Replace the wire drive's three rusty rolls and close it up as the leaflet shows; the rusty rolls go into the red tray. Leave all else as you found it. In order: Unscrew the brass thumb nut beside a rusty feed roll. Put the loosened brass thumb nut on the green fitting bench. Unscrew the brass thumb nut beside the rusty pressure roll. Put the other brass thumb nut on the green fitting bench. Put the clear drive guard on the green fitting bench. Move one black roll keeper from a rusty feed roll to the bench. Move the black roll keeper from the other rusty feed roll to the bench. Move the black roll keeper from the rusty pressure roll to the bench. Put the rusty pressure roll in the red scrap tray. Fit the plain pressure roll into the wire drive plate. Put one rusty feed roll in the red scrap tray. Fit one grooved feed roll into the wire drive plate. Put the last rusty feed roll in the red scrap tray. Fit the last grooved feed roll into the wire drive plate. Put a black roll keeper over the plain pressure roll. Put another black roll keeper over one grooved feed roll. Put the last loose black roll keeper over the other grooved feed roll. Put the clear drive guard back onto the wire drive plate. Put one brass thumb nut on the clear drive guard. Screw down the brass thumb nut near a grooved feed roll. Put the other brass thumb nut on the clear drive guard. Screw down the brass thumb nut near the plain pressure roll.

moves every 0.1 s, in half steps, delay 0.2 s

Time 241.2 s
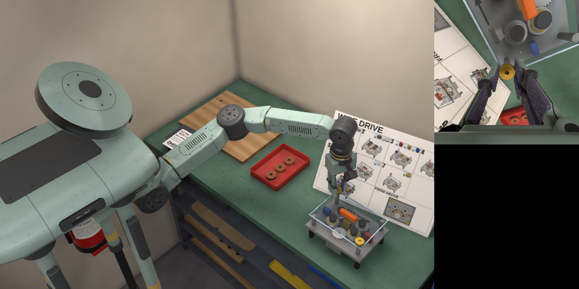C541 R569797523500600500402500480026e488749561

R500500500500602500500
R500500500500600500500
R500500500500602500500
R500500500500602500500
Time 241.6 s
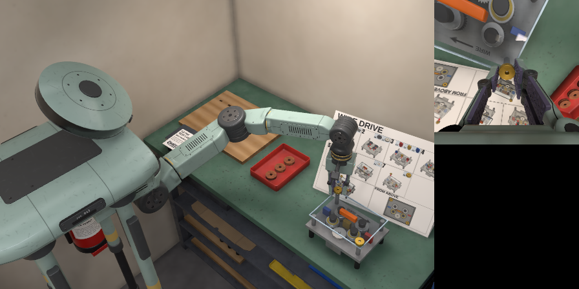C541 R569797523500600500414500550026e488751561

R500500500500602500500
R500500500500602500500
R500500500500600500500
R500500500500596500500
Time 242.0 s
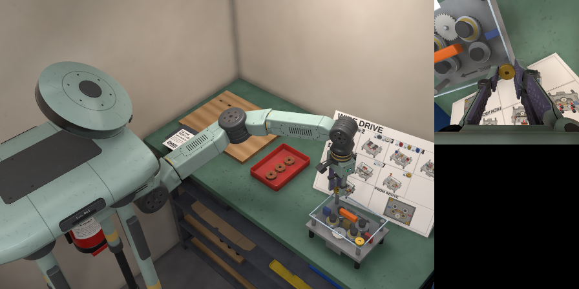C541 R569797523500600500471500596026e489752561

R500500500500562500500
hold
R500500500500504500500
hold
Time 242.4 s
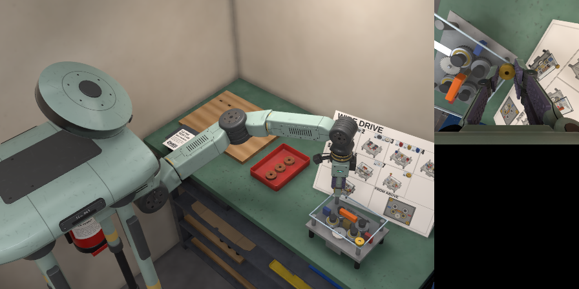C541 R569797523500600500525500597026e489754561

hold
R500500500500498500514
R500500503500488500510
R500500503500452500500
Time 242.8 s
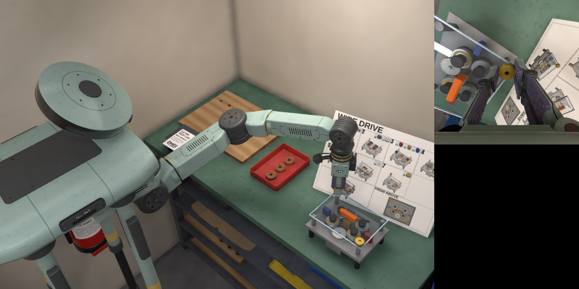C541 R569797523500600500525500597026e489754561

R500500500500412500500
R499500499500394500500
R500500500500390500500
R500500500500390500500
